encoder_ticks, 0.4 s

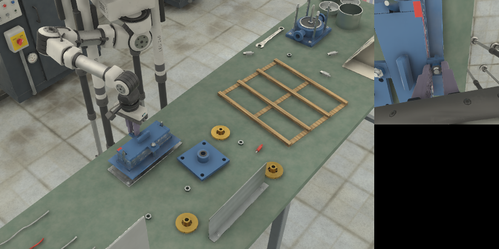R joints 92 108 -86 121 -73 84 92, 594 -205 108, 0 0 -100, -90 -44 0, 18. Torso joints 613. Base. Camera 1686 -618 1280, -61 36 -71, 52 85 -2
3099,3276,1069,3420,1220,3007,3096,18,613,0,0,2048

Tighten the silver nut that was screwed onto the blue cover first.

3099,3277,1068,3420,1220,3007,3101,33,613,0,0,2048
